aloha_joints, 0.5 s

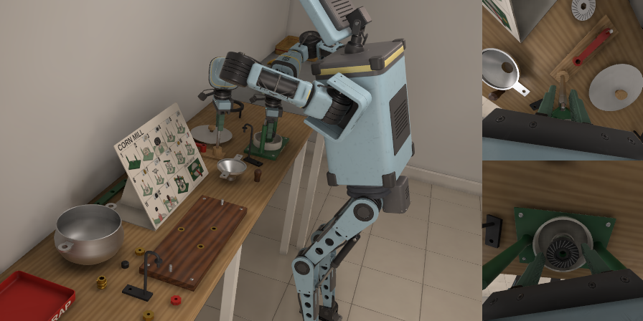R joints 113 21 -114 113 85 -68 64, 382 -61 72, -1 0 -100, 46 -89 0, 70. L joints 128 28 -124 96 -74 65 -78, 503 161 140, 0 0 -100, 68 -73 0, 27. Torso joints 467. Base. Camera -421 1863 1020, 38 -80 -47, -87 -48 10
[2.234, 0.495, -2.162, 1.677, -1.289, 1.131, -1.365, 0.24, 1.972, 0.365, -1.987, 1.964, 1.491, -1.185, 1.115, 0.64, 0.467, 0.000, 0.000, 0.000]

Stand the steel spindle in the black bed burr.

[2.250, 0.491, -2.172, 1.678, -1.272, 1.129, -1.370, 0.00, 1.975, 0.366, -1.985, 1.966, 1.495, -1.187, 1.115, 0.65, 0.467, 0.000, 0.000, 0.000]
